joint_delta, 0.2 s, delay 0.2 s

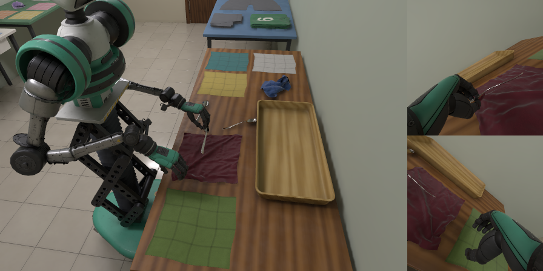R joints -29 23 -7 135 0 -61 24, 334 -203 901, 9 1 -100, 100 0 9, 50, tips 15 14 124, 21 79 125, 4 79 125, -13 80 122, -28 81 110. L joints -27 7 -11 116 2 -24 10, 391 115 863, 41 -22 -89, -90 6 -43, 0, tips 16 -42 123, 21 -56 125, 4 -56 124, -13 -60 121, -27 -55 109. Torso joints 379. Base. Camera 575 -858 1680, -14 74 -66, 99 15 -3

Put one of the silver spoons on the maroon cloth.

R500500501500501500500499t500500500i500499500m500499500r500500500l500500500 L505463482467470520490500t501490496i499507497m500502499r500500500l500500500 B500500500
